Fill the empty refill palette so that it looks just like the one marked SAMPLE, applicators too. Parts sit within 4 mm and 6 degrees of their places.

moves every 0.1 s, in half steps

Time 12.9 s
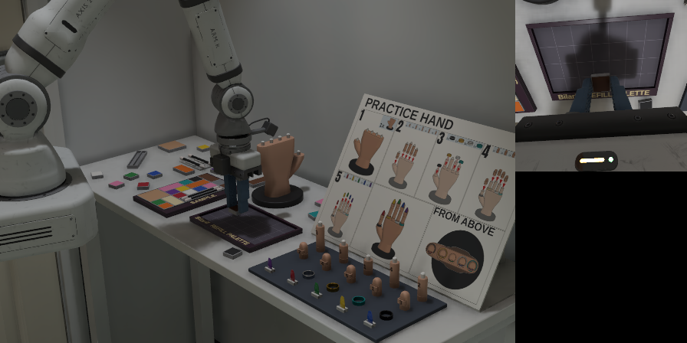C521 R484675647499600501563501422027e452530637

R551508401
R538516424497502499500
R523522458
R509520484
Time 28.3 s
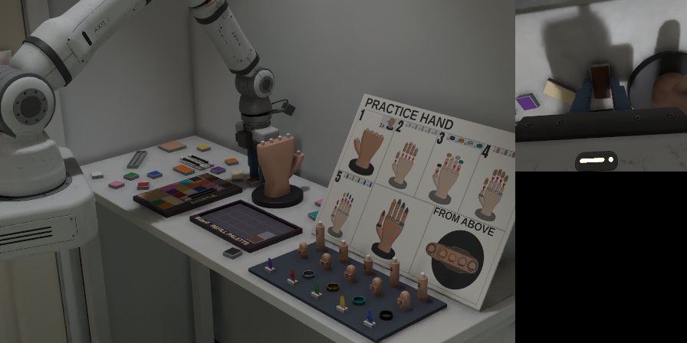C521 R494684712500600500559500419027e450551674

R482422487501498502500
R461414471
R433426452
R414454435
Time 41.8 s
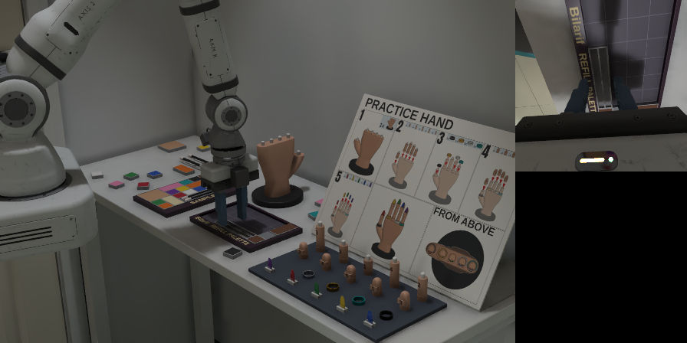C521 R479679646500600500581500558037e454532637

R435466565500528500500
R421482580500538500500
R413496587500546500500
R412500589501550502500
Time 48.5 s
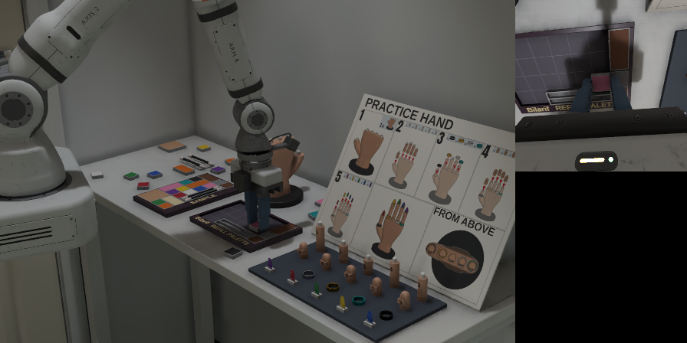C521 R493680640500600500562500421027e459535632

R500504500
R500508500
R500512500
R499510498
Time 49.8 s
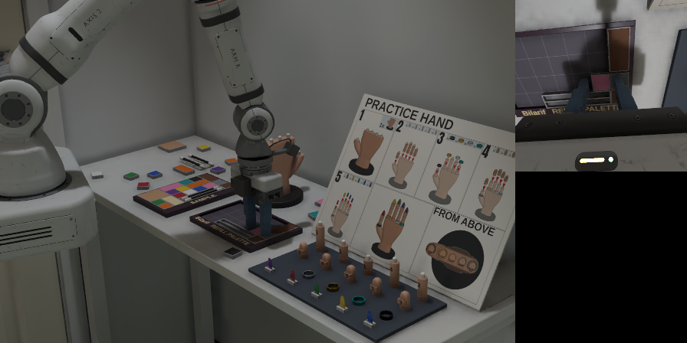C521 R493683640500600500562500421037e460537632

R496480502
R487468518
R469464544
R450470571500498500500
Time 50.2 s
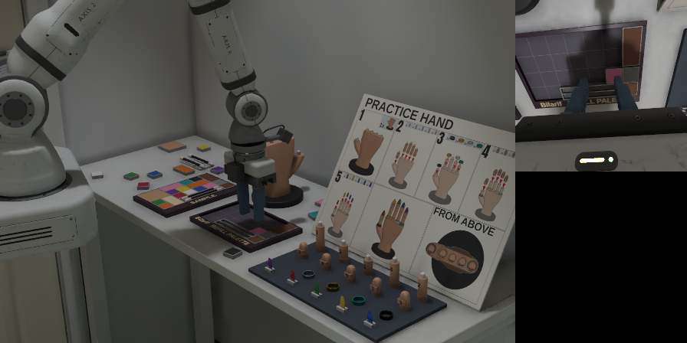C521 R488676646500600500562500421037e455532635

R437484589
R432494597
R431498599500498500500
R431500599
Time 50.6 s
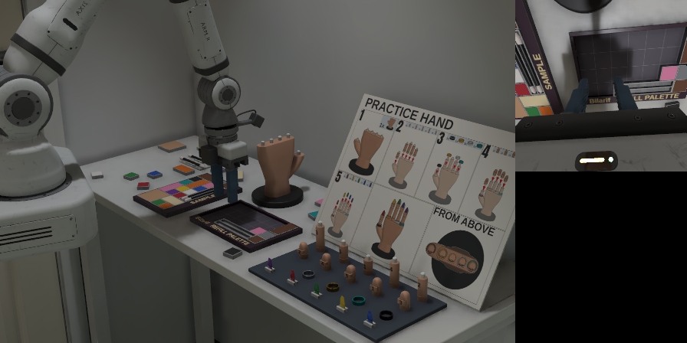C521 R474675667501600500563499422037e446529648

R431500599
R431500599501498502500
R430500600
R430502600
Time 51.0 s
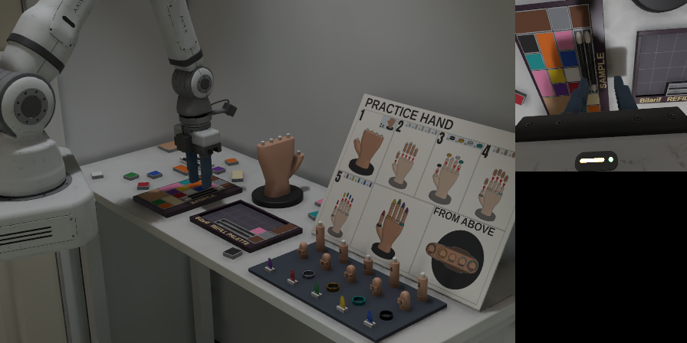C521 R460675688501600500564499423037e436530662

R430502600501498502500
R431500599
R432500601
R430500602
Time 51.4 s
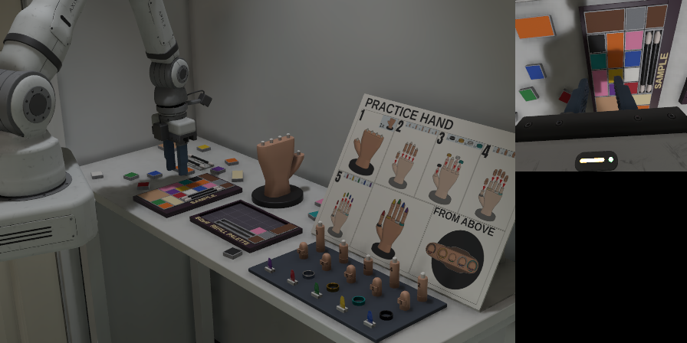C521 R445675709500600500564499423037e425532674

R430502602501498502500
R436508595
R443518584
R458524562
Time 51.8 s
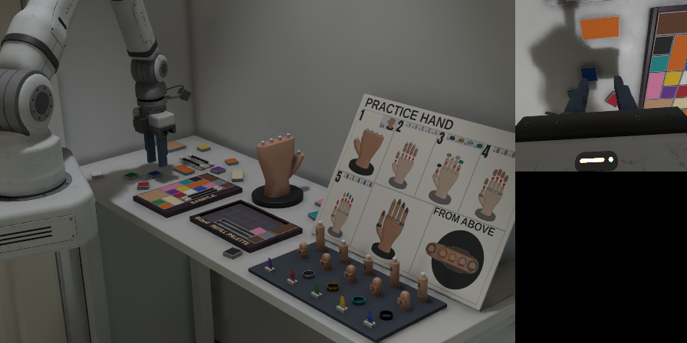C521 R432678729500600499565499424037e415537685

R478528530
R492522511
R499510503
hold
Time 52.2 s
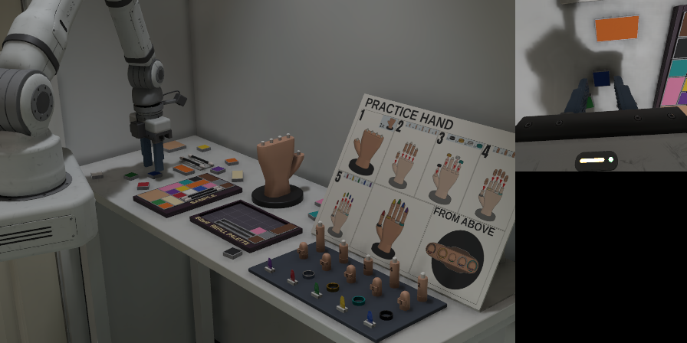C521 R431681731500600500565500424037e414541689

hold
hold
hold
R500510500
R503518501
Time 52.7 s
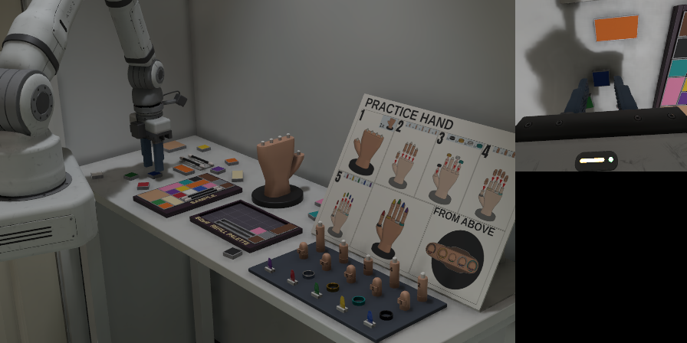C521 R431681731500600500565500424037e414542689

R503518501
R500514500
hold
hold
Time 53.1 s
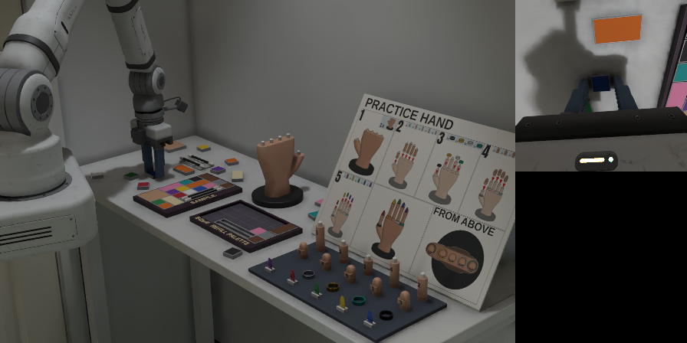C521 R431685731500600500565500424037e415544691

R500500500
hold
R500500500500498500488
hold
hold
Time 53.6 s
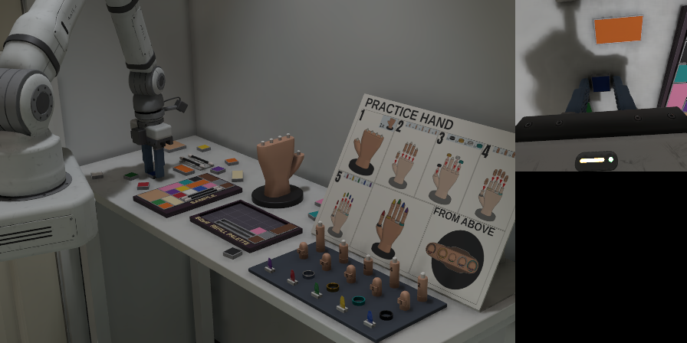C521 R431685731500600500566500424030e415544691

hold
R500496500
R502484499
R505470493
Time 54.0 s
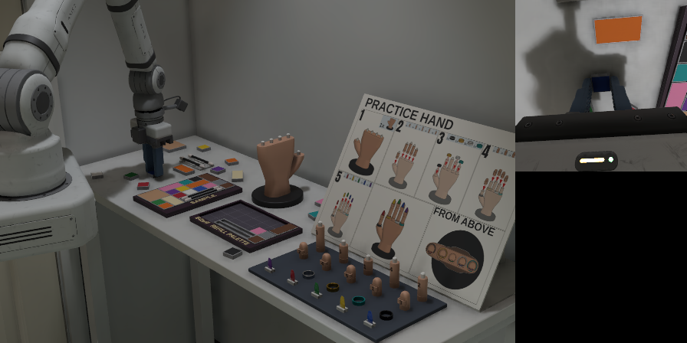C521 R431684731500600500566500424027e415543690

R521458468
R541452441502502499500
R557466416
R567486402
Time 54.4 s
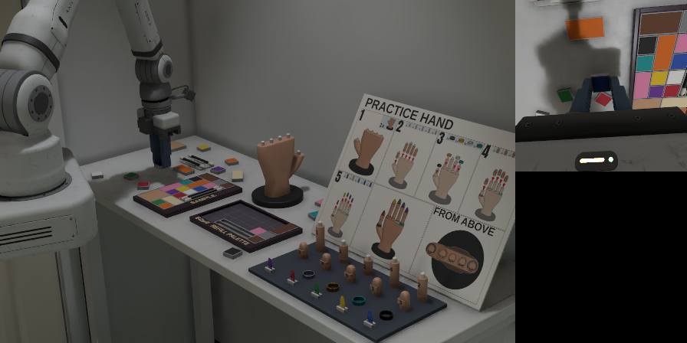C521 R439675720500600501565501424027e419534681

R571498397497502499500
R573500396
R572500394
R572500394500502500500
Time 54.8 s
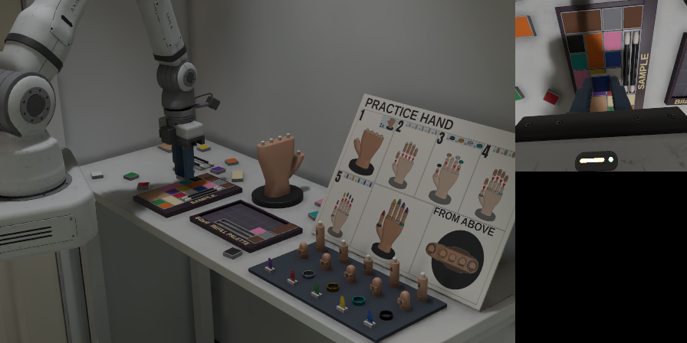C521 R454675697500600500564500423027e430531669

R572500394
R572500394499502498500
R572500394
R575500395497502499500
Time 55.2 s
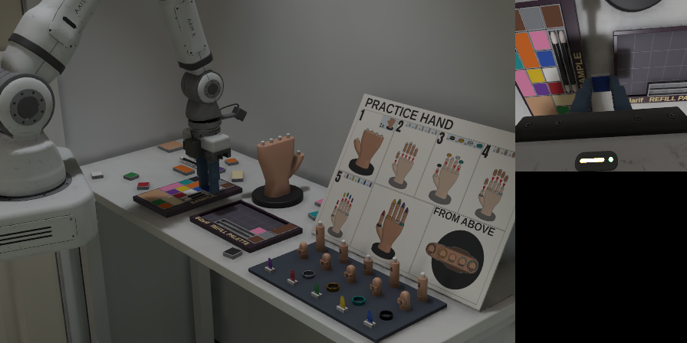C521 R469675675500600501563501423027e442529655

R575500395
R573502396
R568508403499502498500
R559516415
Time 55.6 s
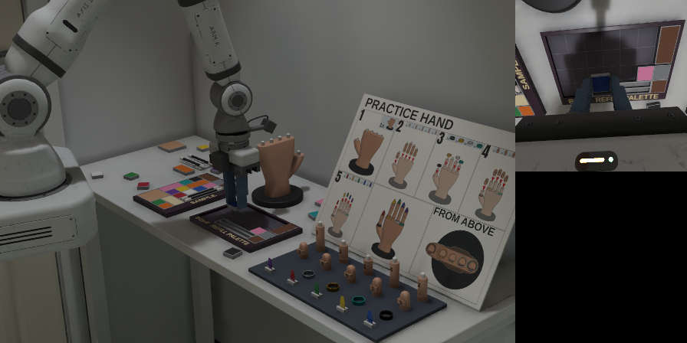C521 R482675655500600500563500422027e451531640

R537524448
R519528476
R506518494
hold
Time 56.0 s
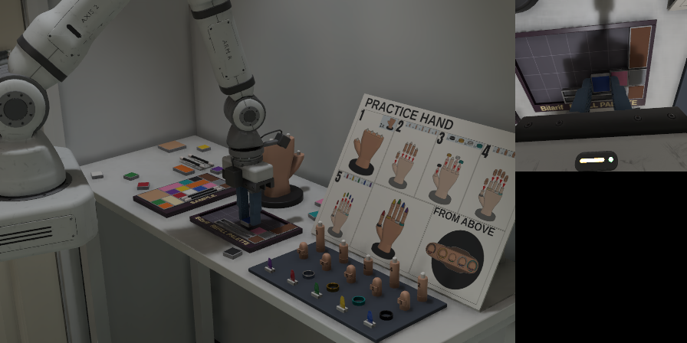C521 R489681645500600500562500422027e457535636

R500500500
hold
hold
R500502500500502500500
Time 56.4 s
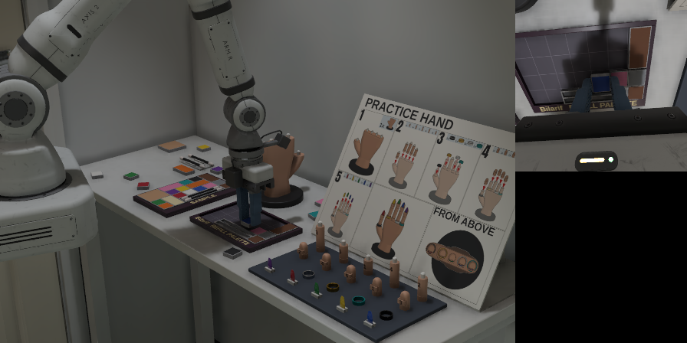C521 R489681645501600500562500422027e457535636

R500504500500504500500
R501510502
R500512500
R499508498
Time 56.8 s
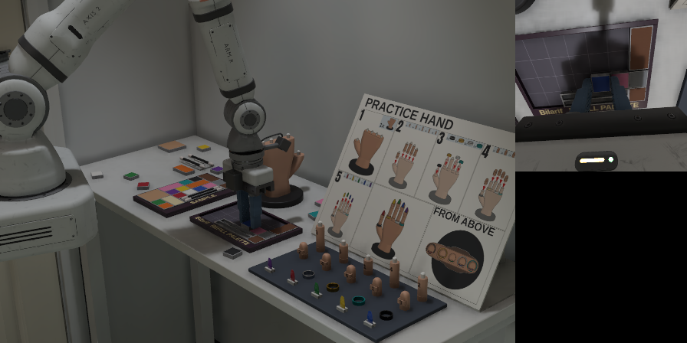C521 R489682646500600500561500420027e458536637

R498504496
hold
hold
hold
R500500500500500500538
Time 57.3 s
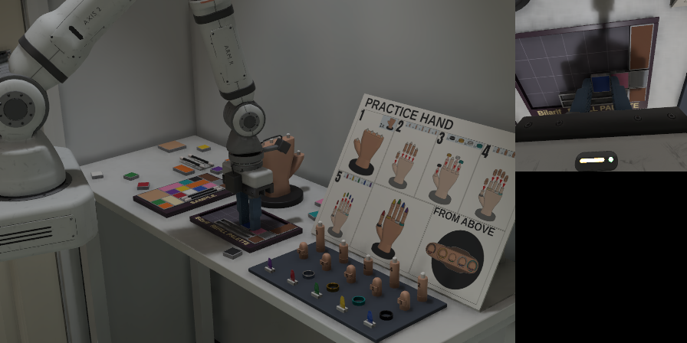C521 R489683645500600500561500420027e458536637

hold
hold
hold
hold
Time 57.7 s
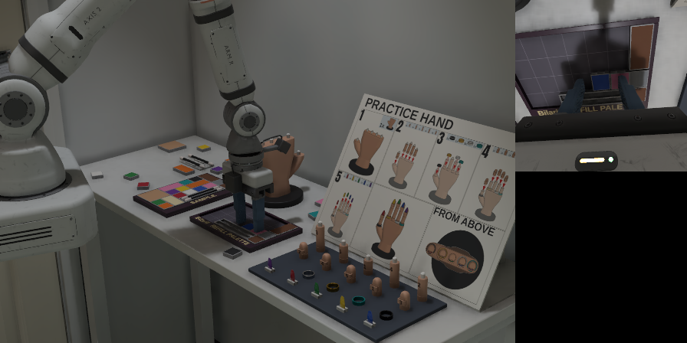C521 R489683645500600500561500420054e458536637

hold
hold
hold
R500492500
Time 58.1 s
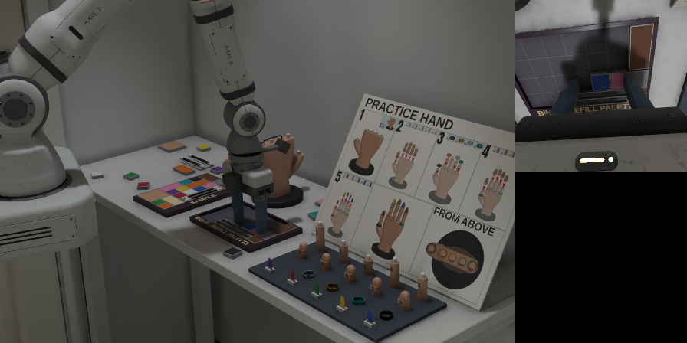C521 R489683645500600500561500420065e458536637

R497480504
R485470522
R466466551
R449472578500498500500
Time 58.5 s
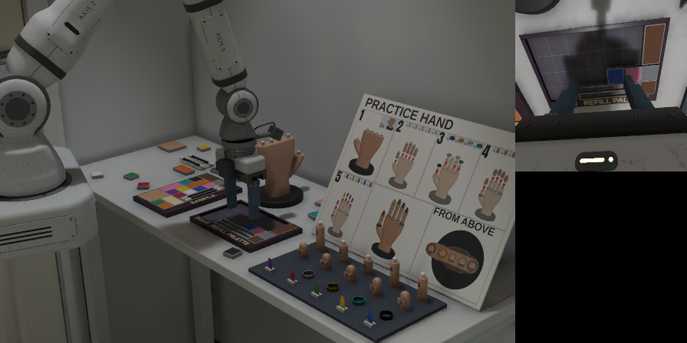C521 R484677652501600500561500420065e453532639

R440482594
R435492602501498502500
R434496605501498502500
R438498607
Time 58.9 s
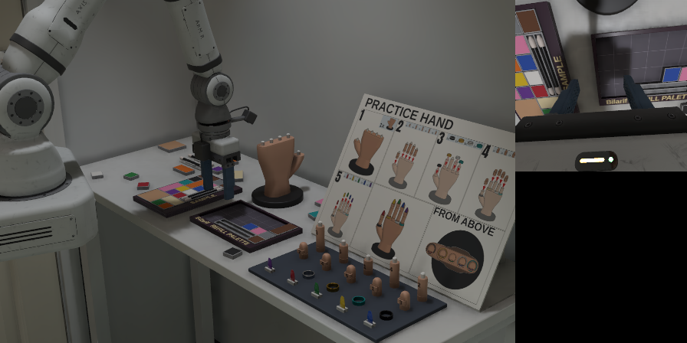C521 R470675674500600500562499421065e443530653

R442500610500498500500
R445500612501496502500
R448500613
R454500616503498501500
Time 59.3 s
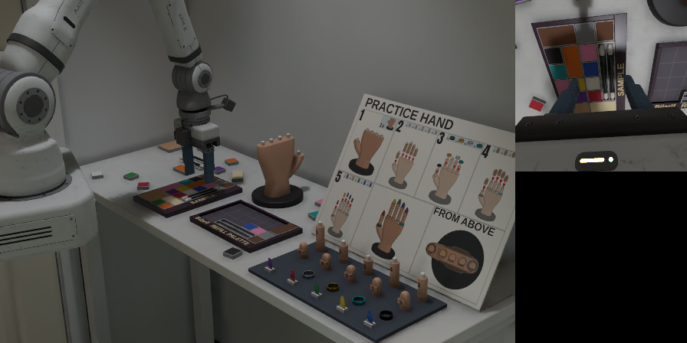C521 R459675698500600500563500423065e434531667

R460502618
R462502619501498502500
R465504619
R467508614500498500500
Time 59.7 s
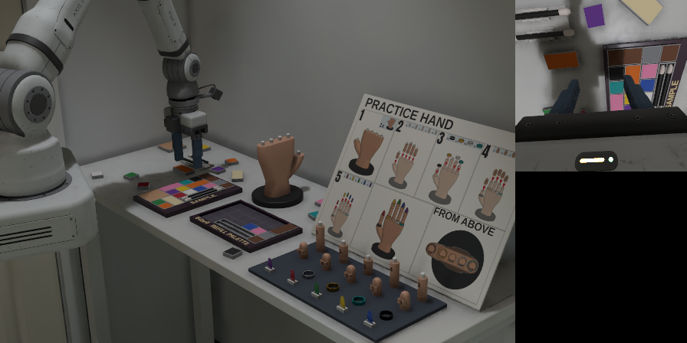C521 R452676724500600500564500423065e426537680

R470516603
R478524576
R490528540
R498522513
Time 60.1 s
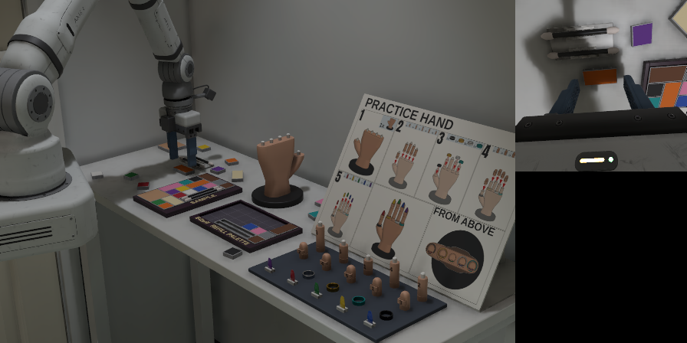C521 R448680737500600499564499424065e423546689

hold
R500502500
hold
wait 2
R500508500
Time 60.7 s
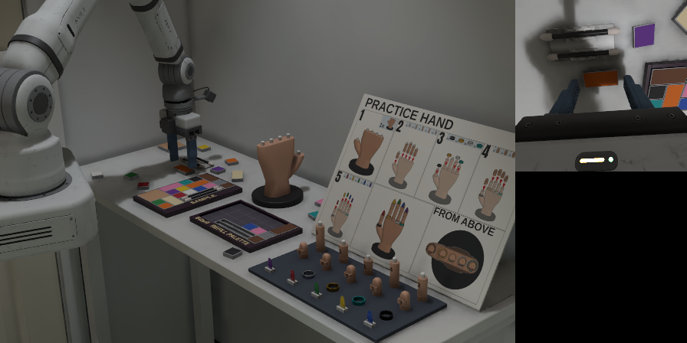C521 R448681737500600500564500424065e423546689

R500516500
R500518500
R500514500
hold
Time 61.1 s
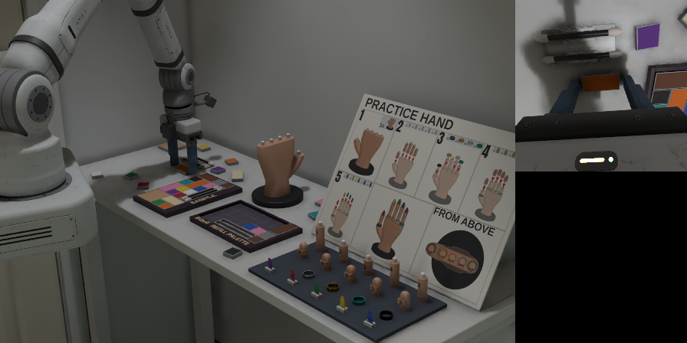C521 R448685737500600500564500424065e424549691

hold
hold
R500500500500498500488
hold
hold
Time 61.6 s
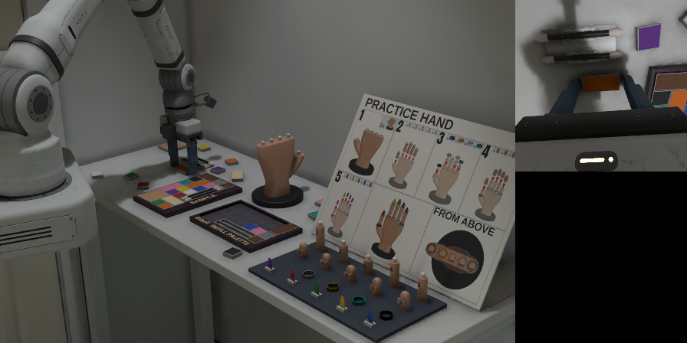C521 R448685737500600500565500424065e424549691

hold
hold
hold
R500496500
R501484497
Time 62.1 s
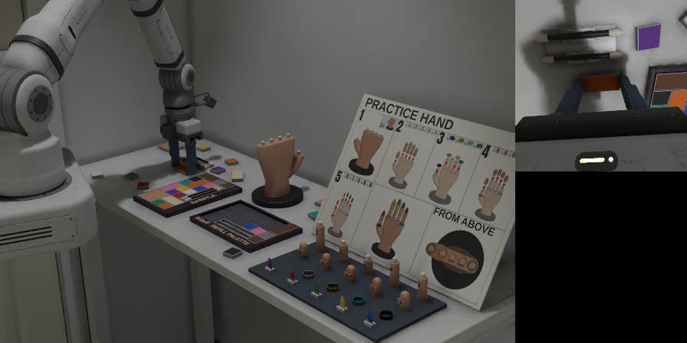C521 R448685737500600500565500424055e424549691

R503472489
R516462462503502501500
R530458429
R543468403
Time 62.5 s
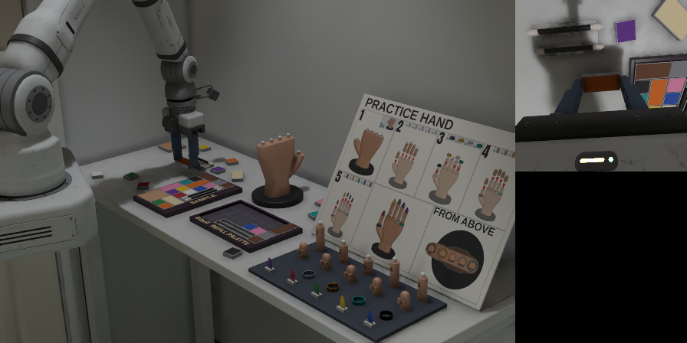C521 R451678729500600501564501424055e425541684

R547482390
R548492384497502499500
R548496384
R548498384
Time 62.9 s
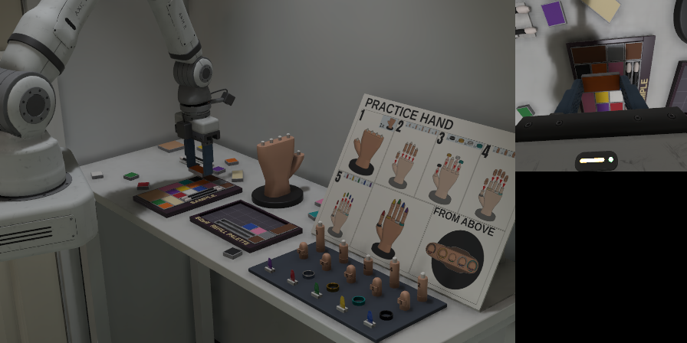C521 R461675705500600501564501423055e433534671

R550500384
R553500384500502500500
R554500386
R557500387
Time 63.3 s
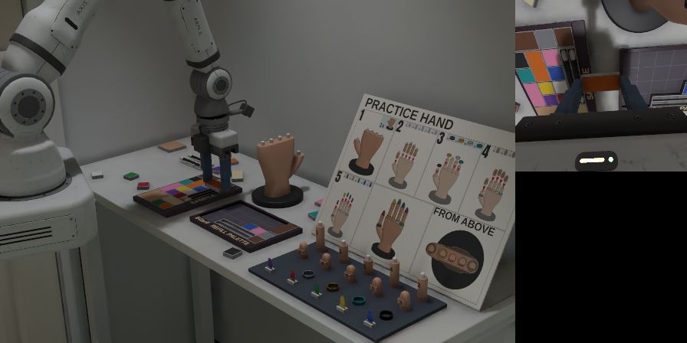C521 R471675684500600501563501423055e442531657

R560500389497502499500
R570500395
R576502401
R575508413
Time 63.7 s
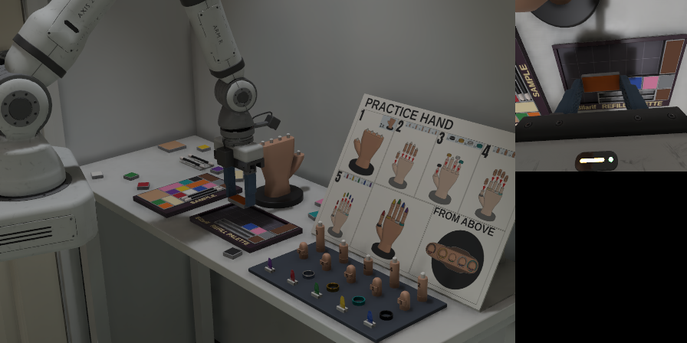C521 R486675658500600501563501422055e451531643

R570516428499502498500
R547524456
R522526481
R507516496
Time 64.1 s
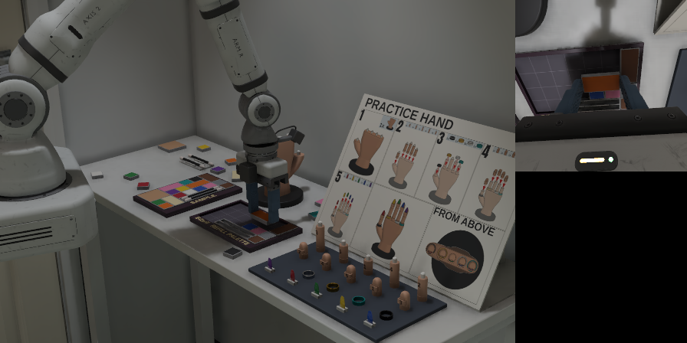C521 R496680647500600501562501421055e458536636

R502506499
hold
hold
hold
R500502500
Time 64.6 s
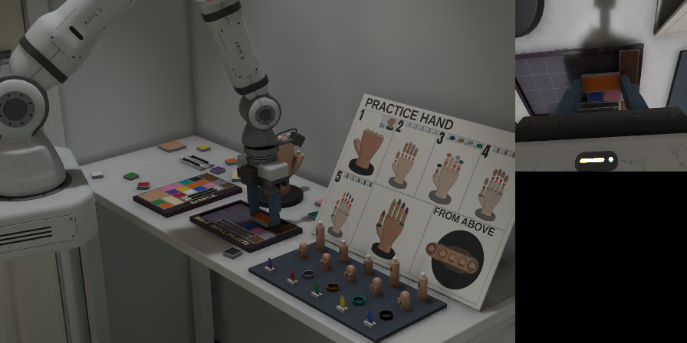C521 R496680647500600500562500421055e459537637

R500506500
R500510500
R500510500
R499508498
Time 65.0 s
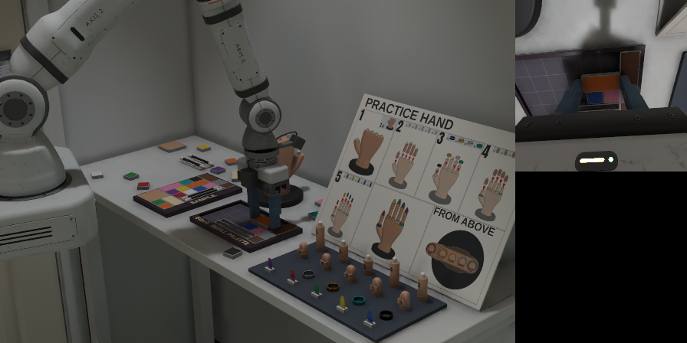C521 R496682647500600500562500421055e460538637

R500506496
R500502496
R499500498
hold
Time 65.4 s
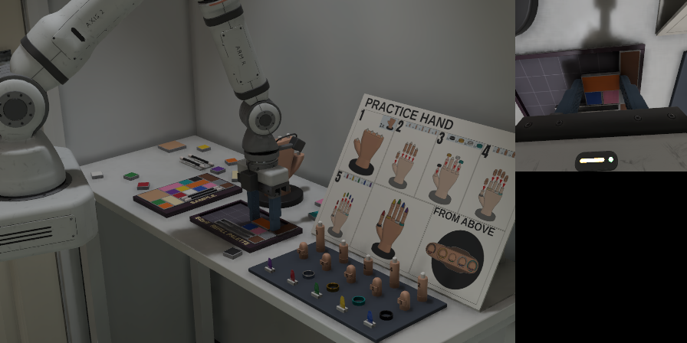C521 R496683646500600500562500421055e460539637

hold
hold
R500500500500500500504
hold
hold
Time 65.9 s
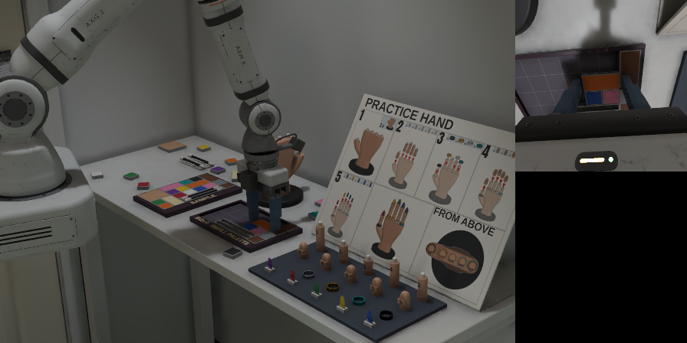C521 R496683646500600500562500421059e460539637

hold
R500498500
R499488498
R496478493500498500500
R482472471500494500500
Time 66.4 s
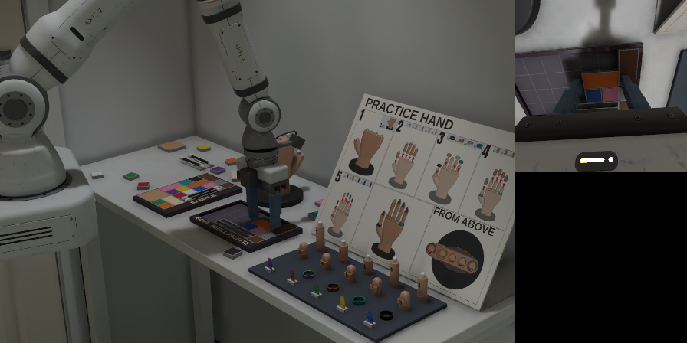C521 R496681646500600500562500422059e459537636

R467472445500492500500
R455482422500488500500
R448494410500484500500
R450506413498484501500
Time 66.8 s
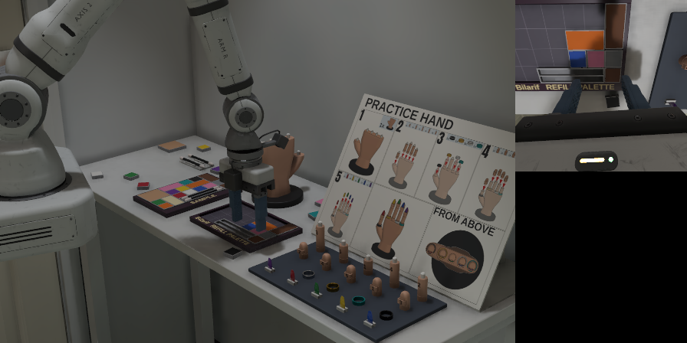C521 R487677631501600501569500428059e455531626

R457512426498488501500
R472520454
R486522478500498500500
R497516495
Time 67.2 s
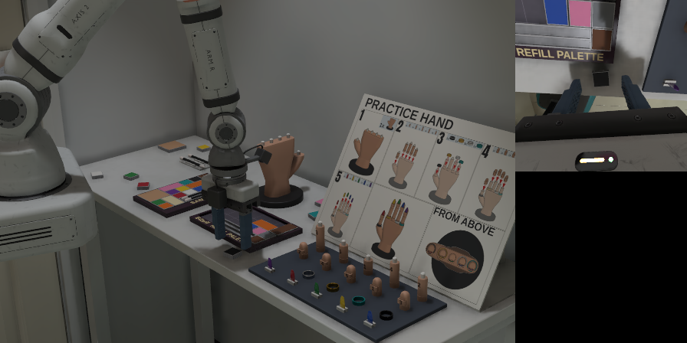C521 R480681620500600501573500432059e457532619

R499506498
hold
hold
hold
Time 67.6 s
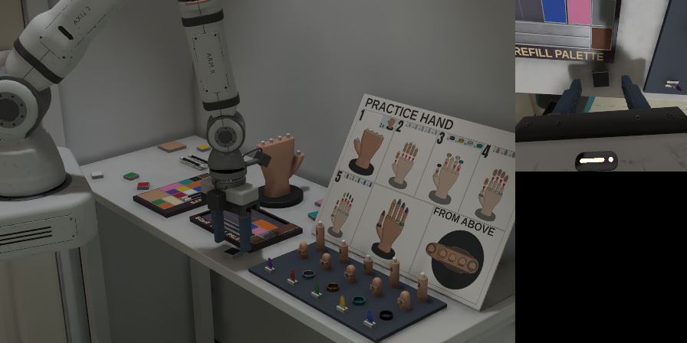C521 R480682620500600500573500432059e458532619

R500508500500500500478
R500516500
R500518500
R498514501
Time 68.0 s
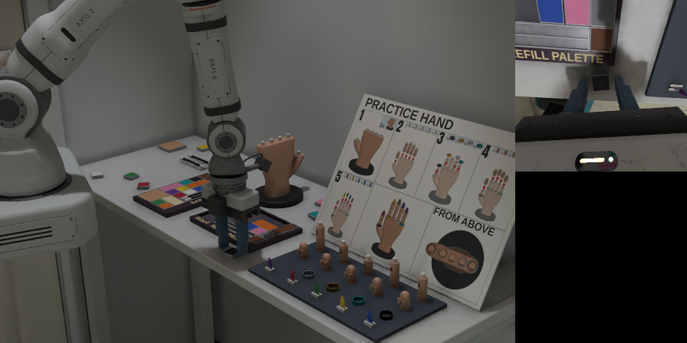C521 R480685620500600500573500432037e460535619

hold
hold
hold
R500500500500500500488
hold
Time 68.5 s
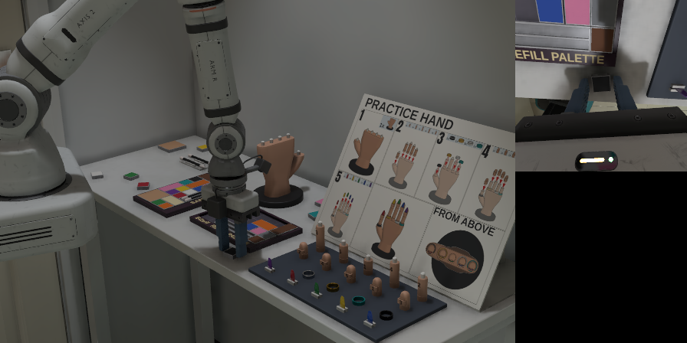C521 R480685620500600500573500432031e460535619

hold
hold
R500492500
R501478502
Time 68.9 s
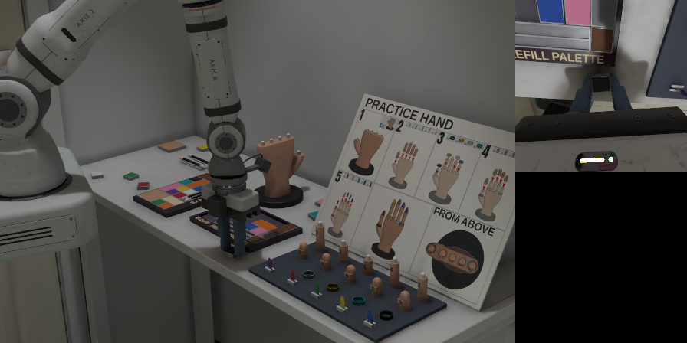C521 R480685620500600500573500432027e460535619

R515464519500502500500
R537458546500508500500
R560466572500512500500
R573482588500514500500
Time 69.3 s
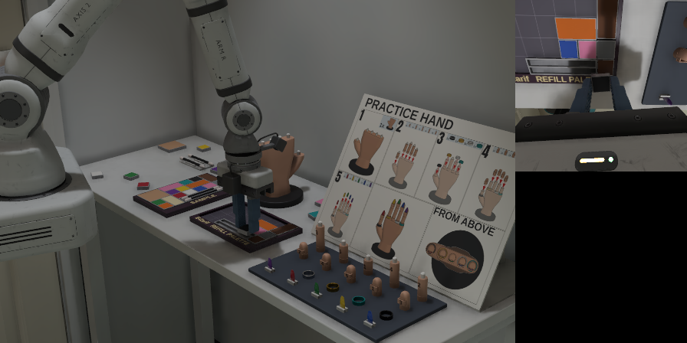C521 R490676631500600500569500427027e455531625

R576496593501514502500
R570506590501514502500
R554514569500510500500
R530522538
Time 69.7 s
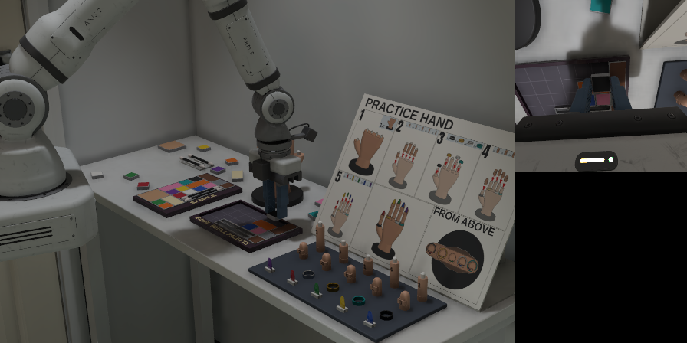C521 R503678648499600499562500422027e459537636

R513520516502502499500
hold
hold
hold
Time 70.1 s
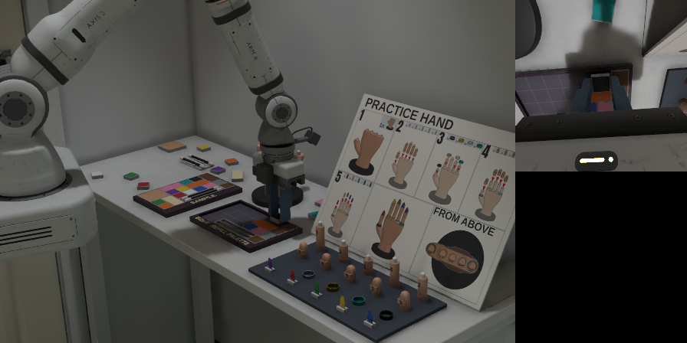C521 R504680649500600500562500421027e461540637

hold
hold
R502504499
R502506499
R502510499
